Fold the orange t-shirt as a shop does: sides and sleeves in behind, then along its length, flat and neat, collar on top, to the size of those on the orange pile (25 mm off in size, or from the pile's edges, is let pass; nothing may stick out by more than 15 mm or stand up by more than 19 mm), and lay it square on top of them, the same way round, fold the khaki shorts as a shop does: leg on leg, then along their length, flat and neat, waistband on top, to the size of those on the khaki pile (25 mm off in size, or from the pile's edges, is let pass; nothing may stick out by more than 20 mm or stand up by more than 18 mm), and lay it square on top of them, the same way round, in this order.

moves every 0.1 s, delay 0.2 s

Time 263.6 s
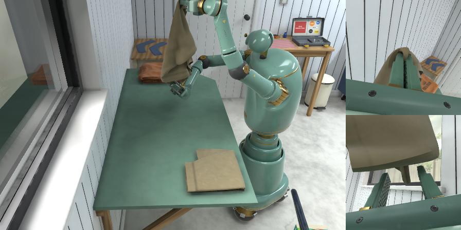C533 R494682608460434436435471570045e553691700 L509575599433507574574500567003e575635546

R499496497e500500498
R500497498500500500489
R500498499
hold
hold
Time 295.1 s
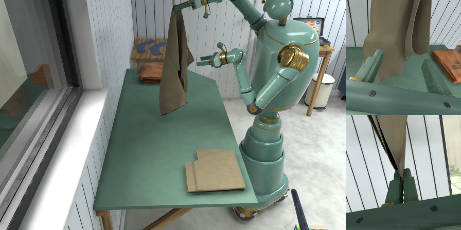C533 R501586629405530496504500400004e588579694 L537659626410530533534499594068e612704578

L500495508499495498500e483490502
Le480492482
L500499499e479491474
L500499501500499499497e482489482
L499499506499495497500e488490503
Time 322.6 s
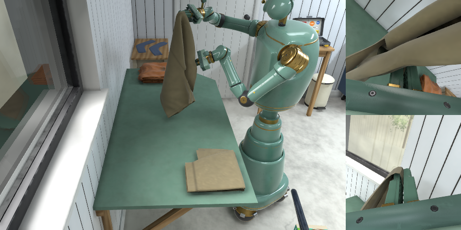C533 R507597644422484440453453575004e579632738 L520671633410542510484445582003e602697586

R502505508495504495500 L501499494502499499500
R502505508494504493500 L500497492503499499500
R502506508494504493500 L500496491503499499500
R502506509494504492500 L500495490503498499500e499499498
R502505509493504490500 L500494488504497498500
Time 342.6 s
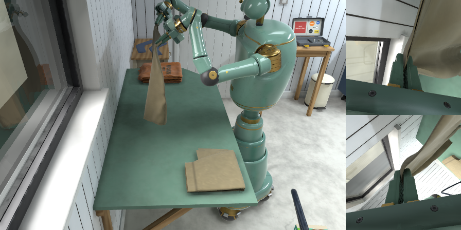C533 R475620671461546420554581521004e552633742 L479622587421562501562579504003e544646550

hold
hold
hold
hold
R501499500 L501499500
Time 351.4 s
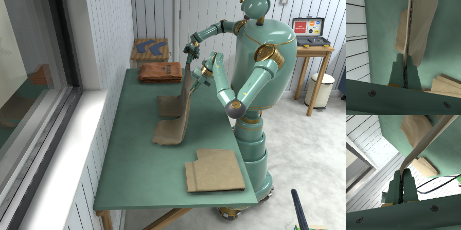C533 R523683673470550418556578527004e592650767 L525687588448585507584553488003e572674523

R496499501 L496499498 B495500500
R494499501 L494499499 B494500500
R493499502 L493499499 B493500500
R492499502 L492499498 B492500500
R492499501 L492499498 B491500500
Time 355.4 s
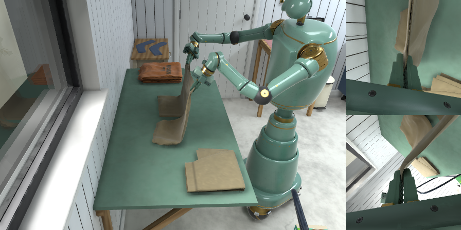C533 R523683673471550418556578527004e608661738 L526687588448585507584553488003e609670548

R496499501 L496498499 B495500500
R498498502 L498499499 B497500500
L499499499 B498500500
R499500501
L500499499
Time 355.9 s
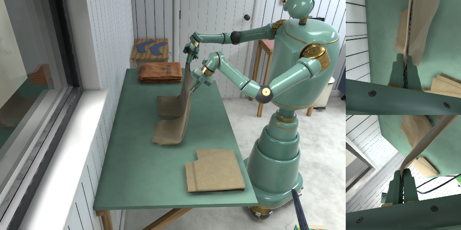C533 R523683673471550418556578527004e609661736 L526687588447585506584553488003e611669550

R500499502
hold
hold
R501499500500500500500 L501499500
hold
hold
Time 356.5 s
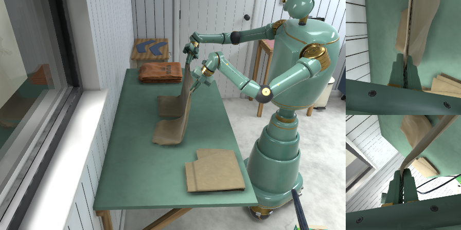C533 R523684673471550418556578527004e609661735 L525687588447585506584553488003e611669550

hold
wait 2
R509506502502499502500 L508506500500499503500
R518514502503497504500 L517514501501498506500
R526520502503496505500 L524520501501497507500
R529523502503497505500 L527523502501497507500
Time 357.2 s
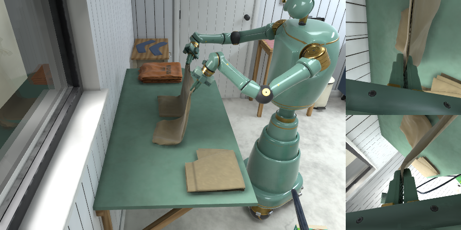C533 R524685673471550418556578528004e610662736 L526688588446584506583554488003e612670549

R531526502503497505500 L529526502501497507500
R533528502503496505500 L530528502501497507500
R534528502503496504500 L531528502501497507500
R533528501503496504500 L530527501501497507500
R532528501503496505500 L529527500501498507500
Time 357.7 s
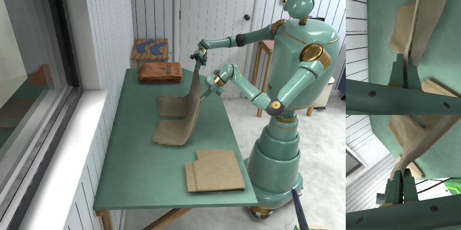C533 R539698673472552419547581535004e621669745 L541701589435576504576565494003e626684541

R531527501503496505500 L528527501501498507500
R530527501503495504500 L528527501500498507500
R530528502502495504500 L528527500500498507500
R530529502502496504500 L527528500500498507500
R529528501503496504500 L527528500500498507500
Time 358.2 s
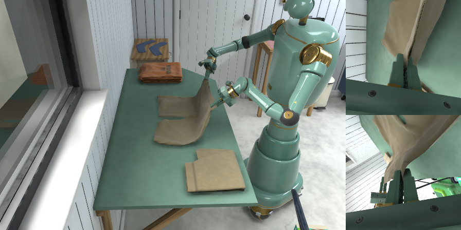C533 R556713674473554420537582543004e634675752 L557716590426567502567574498003e644694536

R528528501503495504500 L526527500500498507500
R527528501503495504500 L525526500500498507500
R527528501503496504500 L525527500500498507500
R527528501503496504500 L525528500500498507500
R526528501503496504500 L524527500500498506500
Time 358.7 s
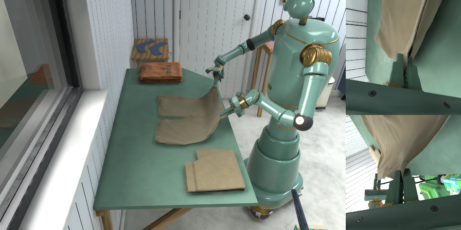C533 R571729675476556420527583550004e644679754 L571731591418557500557582500003e661699534

R525528501503496504500 L522526500500498506500
R522526501503496505500 L519523500500498506500
R518522501503496505500 L516520500499499506500
R514518501503497503500 L513517499499499505500e508502504
R511515501502498502500 L510515499500499504500
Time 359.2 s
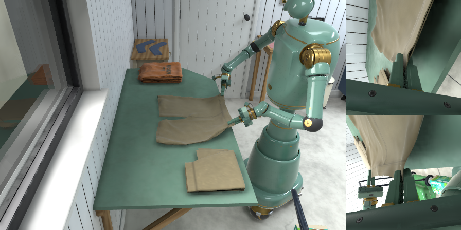C533 R584743675477558422517582555004e653684754 L583744591412548498548588502003e674702536

R508513501501498502500 L508513499500500503500
R507511501502498502500 L507511500500500503500
R506508501502498502500 L505507500500500503500
R505505500501498502500 L503504500500500503500
R502503500501499501500 L502502499
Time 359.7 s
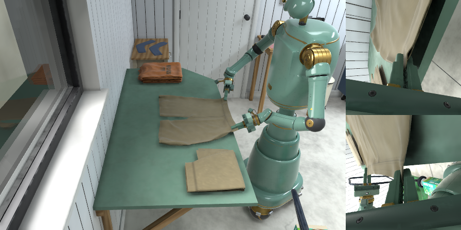C533 R591753675478559423509580559004e657687752 L589753591408540497540592502003e677703538

hold
hold
R501499501 L500500500
R501499501500500500508
hold
hold
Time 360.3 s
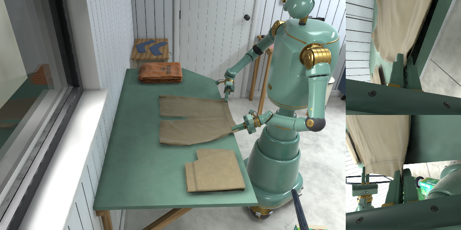C533 R592755675478560423507580560004e657687752 L590755591407538497538593502003e678704539

R500500500
R500500500500500500512
hold
R501499502
R503498505
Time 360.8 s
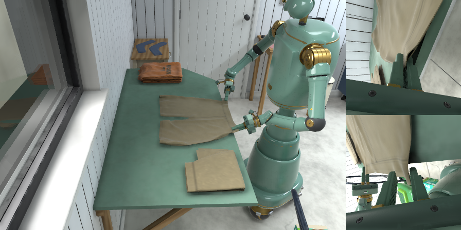C533 R592755676478560423507580560024e658687752 L590755591408538497538593502003e678704539

R504496507
R506492509
R507490512500500500503
R506489514
R505489514501499501500
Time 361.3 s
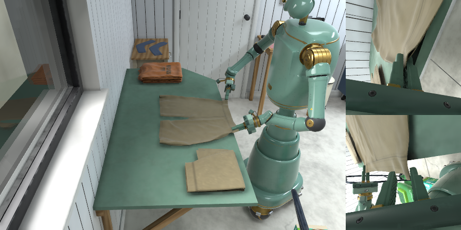C533 R593753679478560423507580560024e659685754 L590755591408538497538593502003e678704539

R502490513505496504500
R500492513510494508500
R500492513512493510500
R499492513513492510504
R498492513513492510500
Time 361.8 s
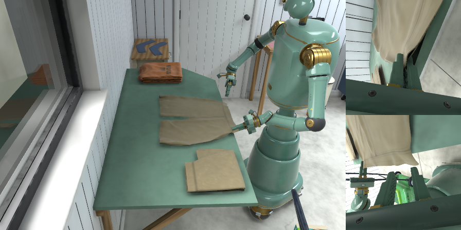C533 R595748686478565427499575567027e661677760 L590755591407538497538593502003e678704539

R498492514513492510500
R498491514513492510500
R498491514513492510500
R497491514512492510500
R497490514512492510504
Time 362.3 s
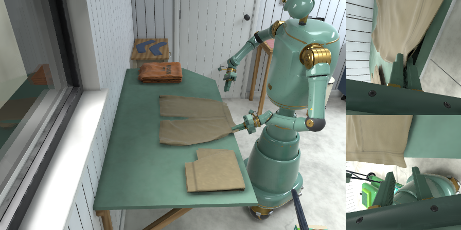C533 R594743694474576441475554580031e660669765 L590755591407538497538593502003e678704539

R497491514513493510500
R497491513513493510500
R497490513513492510500
R496490514513492511500
R496490514512493511500
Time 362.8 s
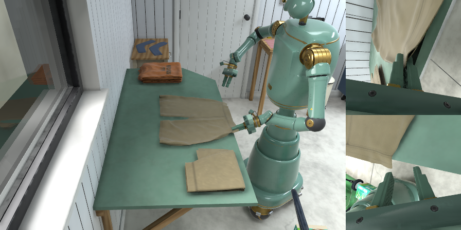C533 R592738702466583456454527585035e661662768 L590755591407538497538593502003e678704539

R496490514512493510504
R496489514513492510500
R496490514513492510500
R496490514513492510500
R495489514513492509500
